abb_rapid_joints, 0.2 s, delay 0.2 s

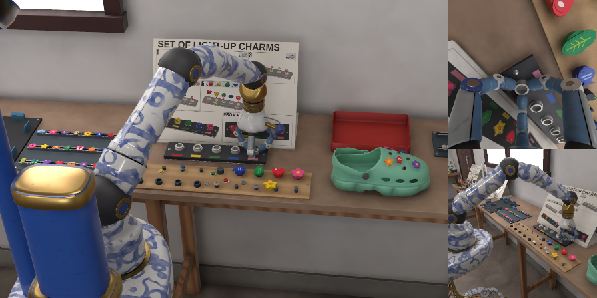R joints 27 49 0 75 1 55 -146, 564 -254 9, 0 1 -100, -48 88 1, 22, tips 0 -20 132, 16 9 132, -16 9 132. Torso joints 451. Base. Camera -1129 -495 1236, 80 15 -58, 16 -99 -4
MoveAbsJ [27.0,49.5,-0.1,75.5,0.9,55.3,-146.3], vmax, fine, tool0;
g_MoveTo 21.8;
Set_thumb [0.0,-19.9,132.1];
Set_index [15.9,9.2,132.3];
Set_middle [-16.2,8.8,132.4];
Set_torso [450.8];
Set_base [0.0,0.0,0.0];

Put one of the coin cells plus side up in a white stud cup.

MoveAbsJ [26.4,46.8,-0.7,76.3,1.5,57.1,-145.2], vmax, fine, tool0;
g_MoveTo 30.0;
Set_thumb [0.0,-23.0,132.1];
Set_index [19.3,11.5,132.3];
Set_middle [-19.8,11.5,132.3];
